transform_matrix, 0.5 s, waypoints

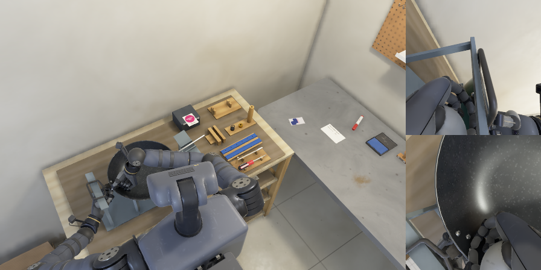R 510 114 179, -11 86 -50, 27 -45 -85, 0, tips 17 36 106, 19 54 108, 6 44 67, -10 41 59, -22 40 54. L 513 117 176, 2 -92 38, -96 8 25, 0, tips 18 -37 107, 19 -54 108, 7 -44 66, -10 -42 58, -22 -41 53. Base. Camera -295 183 1478, 52 -34 -78, -52 -85 2
right matrix: 0.957 0.269 -0.105 0.510 0.222 -0.455 0.862 0.114 0.184 -0.849 -0.495 0.179; gripper: 0.000; thumb: 0.017 0.036 0.106; index: 0.019 0.054 0.108; middle: 0.006 0.044 0.067; ring: -0.010 0.041 0.059; little: -0.022 0.040 0.054
left matrix: 0.263 -0.964 0.023 0.513 0.373 0.080 -0.925 0.117 0.890 0.252 0.380 0.176; gripper: 0.000; thumb: 0.018 -0.037 0.107; index: 0.019 -0.054 0.108; middle: 0.007 -0.044 0.066; ring: -0.010 -0.042 0.058; little: -0.022 -0.041 0.053
base: 0.000 0.000 0.000

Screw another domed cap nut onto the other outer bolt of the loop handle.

right matrix: 0.782 -0.609 -0.136 0.508 -0.208 -0.461 0.863 0.117 -0.588 -0.646 -0.487 0.182; thumb: 0.018 0.040 0.104; index: 0.019 0.050 0.105; little: -0.021 0.040 0.054
left matrix: 0.263 -0.964 0.022 0.513 0.373 0.081 -0.924 0.117 0.890 0.252 0.381 0.176; thumb: 0.018 -0.040 0.105; index: 0.019 -0.051 0.106; ring: -0.011 -0.042 0.059; little: -0.021 -0.041 0.053
